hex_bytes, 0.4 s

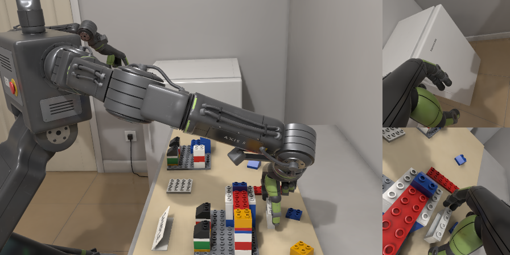R 156 461 679, -1 100 1, 4 -1 100, 76, tips 15 1 125, 24 92 125, 6 93 126, -10 40 65, -21 39 59. L -325 339 1514, 0 100 1, -78 0 -63, 42, tips 15 -18 124, 23 -75 125, 6 -75 125, -10 -40 66, -22 -39 59. Base. Camera 1312, -2 36 93, 100 5 0

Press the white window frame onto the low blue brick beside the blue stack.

7ED80B65D7FE8067E13508008008008008008007FF7F97F380080080080080080080080080080080080090D800800800800800800800800800800800800800800800800800800
